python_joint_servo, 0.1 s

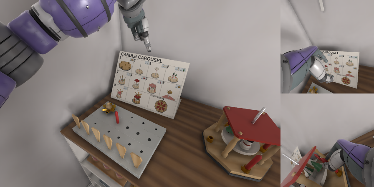R joints 35 50 7 58 134 -61 -12, 524 -438 908, 32 93 -18, 94 -33 1, 3, tips 16 33 125, 16 58 126, 6 45 63, -10 43 56. L joints 125 24 -68 75 63 -85 68, 663 64 1180, 9 -31 -95, -96 -26 -1, 32, tips 15 -15 124, 15 -80 126, 6 -44 74, -10 -40 66. Torso joints 417. Base. Head 9 36. Camera 177 14 1314, 80 12 -59, 15 -99 0
right.servo_j([0.612, 0.872, 0.122, 1.014, 2.332, -1.068, -0.205])
right.gripper.move(0.003)
right.move_thumb(0.016, 0.033, 0.125)
right.move_index(0.016, 0.058, 0.126)
right.move_middle(0.006, 0.045, 0.063)
right.move_ring(-0.010, 0.043, 0.056)
left.servo_j([2.184, 0.423, -1.186, 1.304, 1.102, -1.478, 1.194])
left.gripper.move(0.032)
left.move_thumb(0.015, -0.015, 0.124)
left.move_index(0.015, -0.080, 0.126)
left.move_middle(0.006, -0.044, 0.074)
left.move_ring(-0.010, -0.040, 0.066)
torso.move(0.417)
base.move(0.000, 0.000, 0.000)
head.move(0.155, 0.633)

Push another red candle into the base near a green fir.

right.servo_j([0.612, 0.871, 0.121, 1.012, 2.330, -1.069, -0.207])
right.gripper.move(0.004)
right.move_index(0.016, 0.059, 0.126)
left.move_thumb(0.015, -0.014, 0.124)
left.move_middle(0.006, -0.043, 0.074)
left.move_ring(-0.010, -0.041, 0.066)
